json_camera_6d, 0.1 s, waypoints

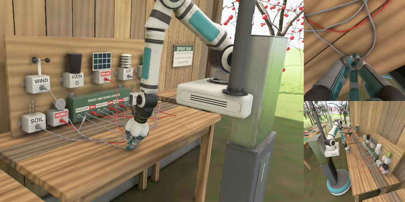R -93 201 1188, -30 82 48, 74 52 -43, 0, tips 0 -9 150, 9 -6 152, 4 1 149, -5 3 150, -8 -5 151. Base. Camera 514, 6 -97 -25
{"arm": {"position": [-0.093, 0.201, 1.188], "rotation": [0.603, -0.228, 0.764, 0.740, 0.518, -0.429], "gripper": 0.000, "thumb": [0.000, -0.009, 0.150], "index": [0.009, -0.006, 0.152], "middle": [0.004, 0.001, 0.149], "ring": [-0.005, 0.003, 0.150], "little": [-0.008, -0.005, 0.151]}, "base": [0.000, 0.000, 0.000]}

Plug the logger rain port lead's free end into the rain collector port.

{"arm": {"position": [-0.075, 0.209, 1.179], "rotation": [0.593, -0.232, 0.771, 0.749, 0.508, -0.424], "gripper": 0.063, "thumb": [0.000, 0.029, 0.119], "index": [-0.043, 0.014, 0.103], "middle": [-0.026, -0.036, 0.106], "ring": [0.026, -0.036, 0.105], "little": [0.043, 0.015, 0.104]}, "base": [0.000, 0.000, -0.001]}
